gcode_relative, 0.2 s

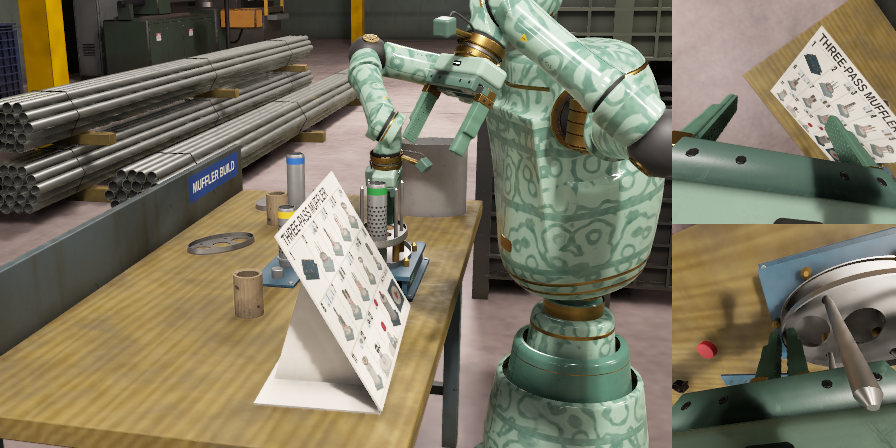R 373 -140 110, -7 -17 -98, 38 91 -18, 8. L 442 449 388, 50 16 -85, 30 -95 0, 110. Base. Camera 768 1585 602, -15 -95 -28, -99 16 -1

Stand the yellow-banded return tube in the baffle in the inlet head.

T1 G91 G1 X0.5 Y0.1 Z10.6 A0.0 B0.0 C0.0 S19.3
